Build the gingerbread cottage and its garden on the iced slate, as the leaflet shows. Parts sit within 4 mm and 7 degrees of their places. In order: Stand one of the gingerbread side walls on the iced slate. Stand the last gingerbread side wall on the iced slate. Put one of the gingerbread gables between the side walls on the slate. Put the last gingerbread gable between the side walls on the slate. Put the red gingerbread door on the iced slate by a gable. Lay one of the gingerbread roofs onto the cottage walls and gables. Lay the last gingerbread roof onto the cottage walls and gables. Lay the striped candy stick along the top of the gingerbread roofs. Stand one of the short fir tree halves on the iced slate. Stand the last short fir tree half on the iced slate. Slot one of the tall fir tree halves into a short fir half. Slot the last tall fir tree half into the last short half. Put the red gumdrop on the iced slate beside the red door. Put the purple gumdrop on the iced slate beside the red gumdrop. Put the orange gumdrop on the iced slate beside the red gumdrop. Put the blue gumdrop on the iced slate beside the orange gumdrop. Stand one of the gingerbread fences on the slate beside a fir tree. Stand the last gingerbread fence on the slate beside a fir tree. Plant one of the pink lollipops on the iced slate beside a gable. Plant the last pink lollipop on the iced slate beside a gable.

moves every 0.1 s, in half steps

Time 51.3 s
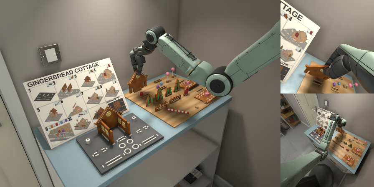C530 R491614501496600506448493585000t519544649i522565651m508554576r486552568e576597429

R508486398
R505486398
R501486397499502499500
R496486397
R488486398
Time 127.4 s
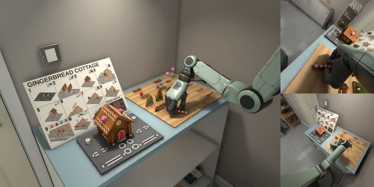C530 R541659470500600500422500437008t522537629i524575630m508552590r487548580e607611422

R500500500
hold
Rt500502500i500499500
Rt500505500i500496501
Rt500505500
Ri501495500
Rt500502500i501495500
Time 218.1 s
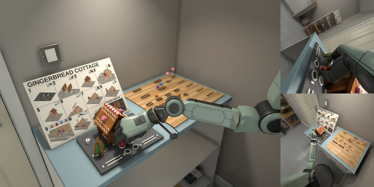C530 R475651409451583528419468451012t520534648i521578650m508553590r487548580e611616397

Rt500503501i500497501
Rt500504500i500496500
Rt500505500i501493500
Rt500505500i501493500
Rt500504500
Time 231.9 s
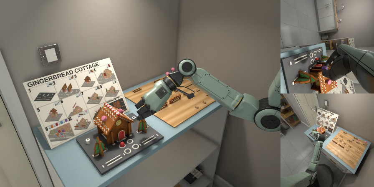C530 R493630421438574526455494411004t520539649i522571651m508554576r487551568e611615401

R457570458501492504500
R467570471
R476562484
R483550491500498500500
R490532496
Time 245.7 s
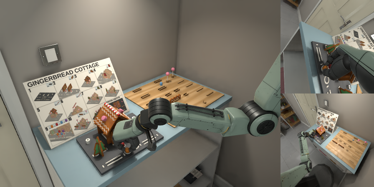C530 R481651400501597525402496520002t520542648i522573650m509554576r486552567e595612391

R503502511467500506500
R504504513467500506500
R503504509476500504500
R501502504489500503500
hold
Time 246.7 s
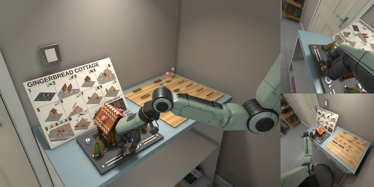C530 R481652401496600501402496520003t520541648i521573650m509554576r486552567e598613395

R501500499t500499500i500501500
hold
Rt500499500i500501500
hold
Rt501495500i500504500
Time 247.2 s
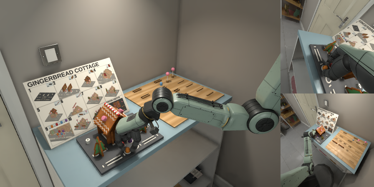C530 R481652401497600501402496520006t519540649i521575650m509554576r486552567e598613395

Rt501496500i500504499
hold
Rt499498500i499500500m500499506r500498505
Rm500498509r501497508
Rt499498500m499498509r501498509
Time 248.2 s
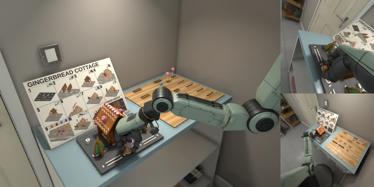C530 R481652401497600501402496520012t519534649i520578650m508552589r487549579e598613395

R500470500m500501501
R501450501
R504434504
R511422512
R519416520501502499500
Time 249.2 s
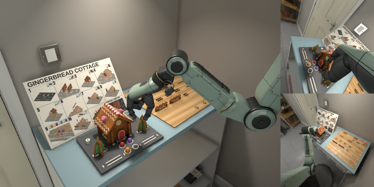C530 R496622416496600501403496524012t519534649i520578650m508553589r487549579e600613399

R569508572501506499500
R567514574501506499500
R567518574500504497500
R565518577499504499500
R559516579500506500500
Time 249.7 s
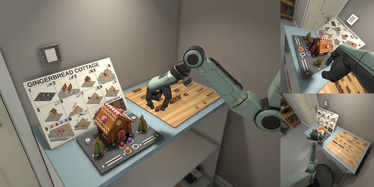C530 R515626436496600501404496528012t519534649i520578650m508553589r487549579e612616400

R552516583501506499500
R547518585501506499500
R542516590501506499500
R536514593501504499500
R529514594501504499500
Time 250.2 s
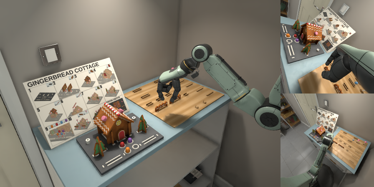C530 R527630460496600501405496532012t519534649i520578650m508553589r487549579e615616403

R522516595501506499500
R515514597
R510512598501504499500
R506512599501506499500
R499512598
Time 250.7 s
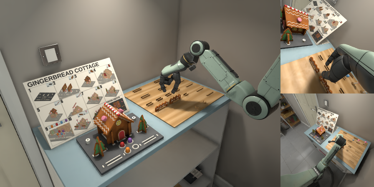C530 R532634487497600501407497536012t519534649i520578650m508553589r487549579e609613416

R496512598501504501500
R495510599501504501500
R495510599503504500500
R495510599503504500500
R493512597503506500500
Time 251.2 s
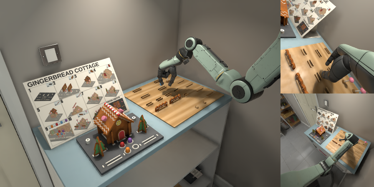C530 R531637514497600501408497539012t519534649i520578650m508553589r487549579e602606434

R493512597
R493512597501504501500
R495510596501504501500
R494510589503504500500
R494514578503504500500
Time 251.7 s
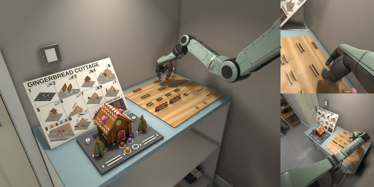C530 R530641541497600501409497542012t519534649i520578650m508553589r487549579e597592454

R494520555
R495528527
R494526508
hold
hold
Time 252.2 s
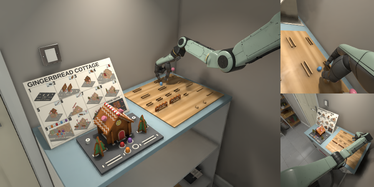C530 R529646549497600501410497543012t519534649i520578650m508553589r487549579e595586461

hold
hold
R496514493t500499500i500501500
R493526487500502500500
R492530486
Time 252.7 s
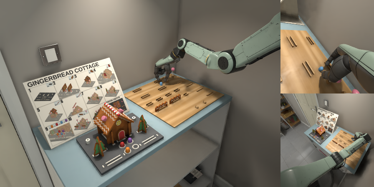C530 R528649547497600502410496544013t519533649i521579650m508553589r487549579e595587459

R492526488
R496516493
hold
hold
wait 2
Rt500504500i500496500
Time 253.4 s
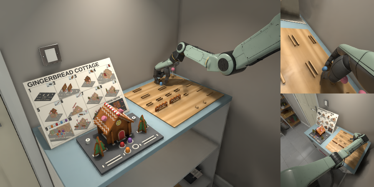C530 R527653546497600502410496544014t519533649i521579650m508553590r487549579e595588458

Rt500505500i500495500
Rt500505500i500495500
Rt500504500i501494500
Rt500504500i501494500
Rt500504500i500497500
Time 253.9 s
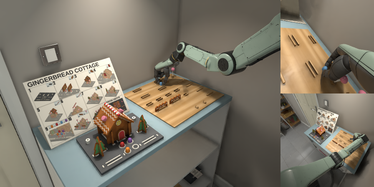C530 R527653546497600502410496544005t519538649i521572651m508553589r487549579e595588458

Rt500503499i500497499
Rt501507497i501493497m500500497r500500498
Rt501510497i502489496m500500496r500500496
hold
Rm500500496r500500497
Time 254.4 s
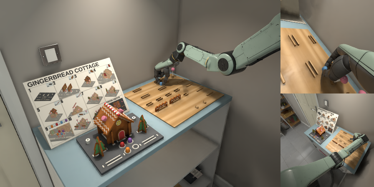C530 R527653546497600502410496544004t519539648i521571650m508553586r487549576e595588458

Rm500500496r500500497
Rm500500496r500500497
Rm500500496r500501497
Ri501491497m500500496r500501497
R499490499
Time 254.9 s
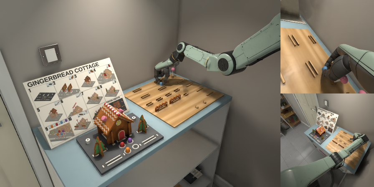C530 R527653546497600502410496544004t519539649i521571650m508553580r487550571e595588458

R499472496m500500497r500501497
R495464480
R488466453504500499500m500501497r500501498
R482470429
R477472415504500496500
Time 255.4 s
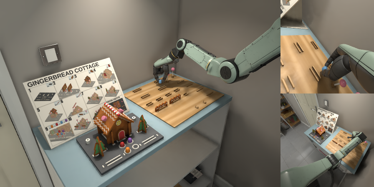C530 R525644537497600504410495544004t519539649i521571650m508554576r487551568e596595449

R474474409504500496500
R474476406504500496500
R474476406504500496500
R474474406503500497500
R474474406503500497500
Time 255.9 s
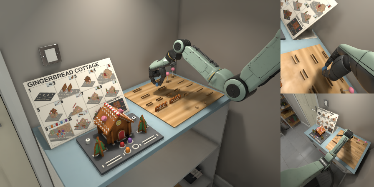C530 R518637512500600510410496544004t519539649i521571650m508554576r487551568e597605431

R474476406504500496500
R473478405504498496500
R473480405504498496500t502510497i501492498r500501499
R473482405504500496500
R473484405504500496500
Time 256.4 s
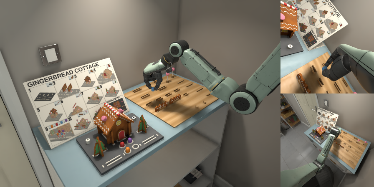C530 R510630486503599515410496544004t520540648i521571650m508554575r487552567e597610418

R473486405506500497500
R476486405506500497500
R476488405503500497500
R473492405503500497500
R473494405504500496500
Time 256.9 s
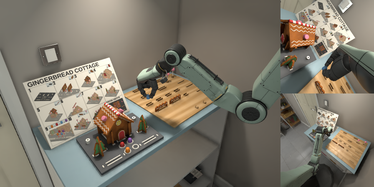C530 R503627460505598520410496544004t520540648i521572650m508554575r487552567e597612407

R473494405504500496500
R473496405506500497500
R474498403506500497500i502490497
R474500403504500496500
R473500405504500496500
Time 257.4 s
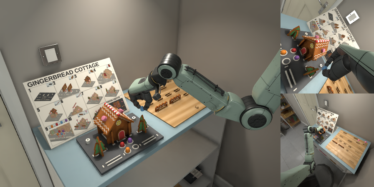C530 R495626434509596526411496545004t520540648i522572650m508554575r487552567e594612398

R473508405503500497500
R474520406504500499500
R477536417506500497500
R480556433
R487570452501498499500
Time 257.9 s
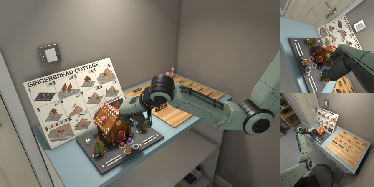C530 R489634410511595531411496545004t520540648i522572650m508554575r487552567e591611391

R492572472
R496562487
R500546497
R500530500
hold
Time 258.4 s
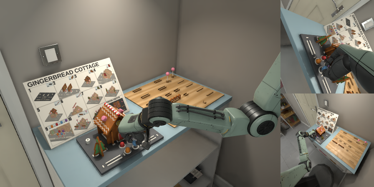C530 R487648406512594531410496544004t520540648i522572650m508554575r487552567e593612390

R501502501
hold
hold
R500500500
R501504501
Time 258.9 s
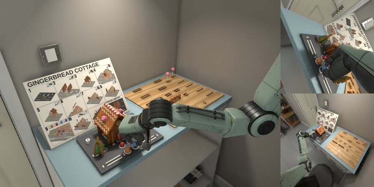C530 R487649406511594531410496544004t520540648i522572650m508554575r487552567e594612390

R503506500
R503508500
R500506500
R500506500
R499504499
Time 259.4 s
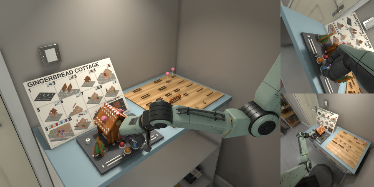C530 R488651406511594531410496544004t520540648i522572650m508554575r487552567e594612390

R497502497
R497500497496500501500
R500500500489500505500
R503500506479500509500
R505502509471500513500
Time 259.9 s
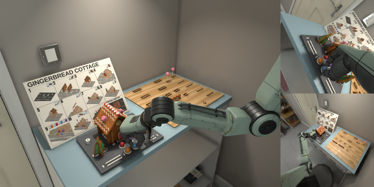C530 R488651406506598520410497544004t519540648i522571650m508554575r487552567e596612391

R505504511470500515500
R505504511473500515500
R505504509480500511500
R503502506489500505500
hold
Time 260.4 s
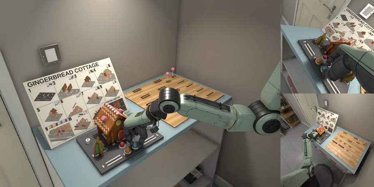C530 R488652408497600502411496545004t520540648i522571650m508554575r487552567e603614395

R500502500
hold
hold
Rt501505499i500495499
Rt499500500i500499500
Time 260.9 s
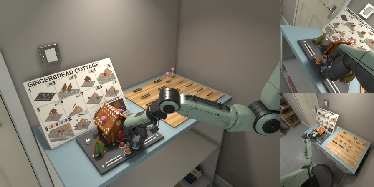C530 R488652408497600502411496545004t520539648i521572650m508554575r487552567e603614395

Rt500499500i500501500
hold
Rt500499500i500501500
R500500500i500501500
Rt500495500i499505500m500500501r500500501
Rt500495500i499506499m500500502r500498505
Ri499504499m500498508r500499506
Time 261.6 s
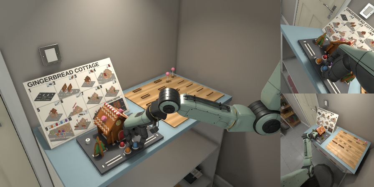C530 R488652408497600502411496545010t519535648i521576650m508554576r487552568e603614395

Rt500499500m500499505r500499506
Rm500499508r500499506
Rm500500506r500499505
Rm500500506r500498505
hold
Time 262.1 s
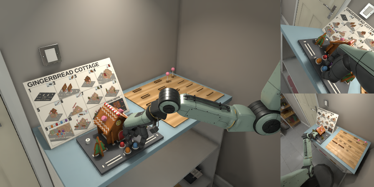C530 R488652408497600502411496545013t519533648i521579650m508552587r487549578e603614395

Rm500500503
hold
R500488500
R500470500
R506454506500502500500
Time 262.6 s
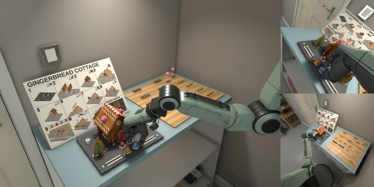C530 R488647408497600502411496545013t519533648i521579650m508552590r487548580e603614395

R519444515501504499500
R537450531501506499500
R560472548500510500500
R573490560500512500500
R580498564500514500500
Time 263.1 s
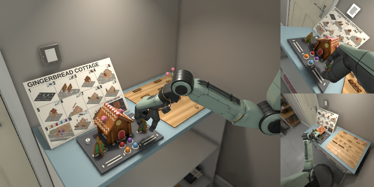C530 R503639419496600502415496553013t519533648i521579650m508552590r487548580e610615396

R580502564500514500500
R578502564501514499500
R573502568501514499500
R570502574501516499500
R567502577501516499500
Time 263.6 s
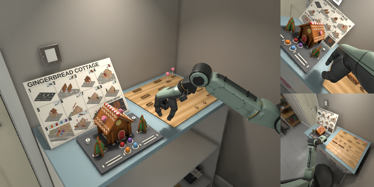C530 R523639438496600503423495564013t519533648i521579650m508552590r487548580e625617394

R562502579501514499500
R554500583503514500500
R547500587503514500500
R543502592501516499500
R539502593501516499500
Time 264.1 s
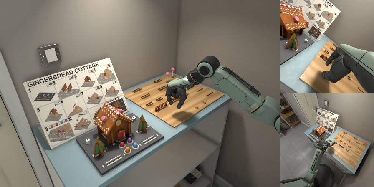C530 R537639461496600503432495574013t519533648i521579650m508552590r487548580e627616392

R532500594503514500500
R529500597503514500500
R526500597501514499500
R524500595503514500500
R522500590503514500500
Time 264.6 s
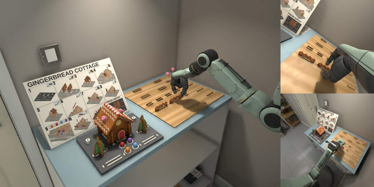C530 R545639487496600504442494582013t519533648i521579650m508552590r487548580e619616400

R519504578503512500500
R511514555503508500500
R501526527501504499500
R496524507501502499500
R496512498
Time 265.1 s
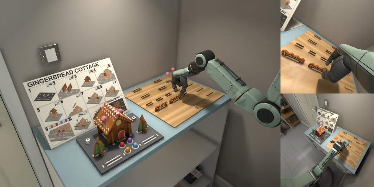C530 R547643497497600505447494584013t519533648i521579650m508552590r487548580e616616406

hold
hold
hold
R494510497t500503500i500498500
R487522495t500504500i500497500
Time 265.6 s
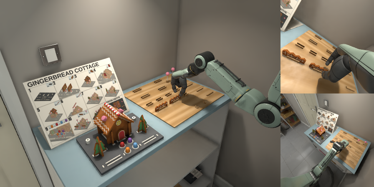C530 R546645497497600505447494584011t519535648i521578650m508552590r487548580e617616405

R487526495t500504500
R489526494t500499500i500501500
R489526494t500503499i500497499m500500499r500500499
R489522494t500500501i500500501m499500500r500500501
R494512497t501500500i500501500r500500501
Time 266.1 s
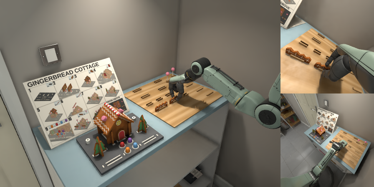C530 R543652495497600505447494584007t519537649i521576650m508552589r487548580e617616404

Rt500503499i500498499m500500499r500500499
Rt500501500i500499500m500501500r500500499
Rt500502500i500499500
Rt500504499i500496499m500500498r500500499
Rt500500501i500500501m500500501r500500501
Rt500503501i500498501m500500501
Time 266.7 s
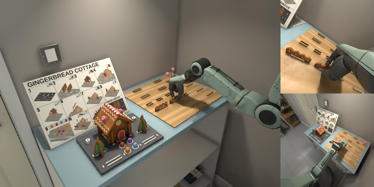C530 R543652496497600505447494584004t520540648i521574650m508553589r487548579e617616404

Rt500502501i500499501
Ri501495500
Rt500500499i501495500
Ri501495500
Ri500494500
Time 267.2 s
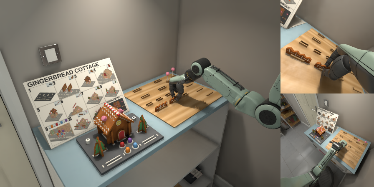C530 R543652496497600505447494584001t520541648i522568651m508553590r487548580e617616404

Rt500503499i500497499
Rt501507499i501495498m500500497r500500498
Rt500508498i501494497m500499496r500500496
Rt500508499i501494498
Rt500508498i501493497m500500496r500500496
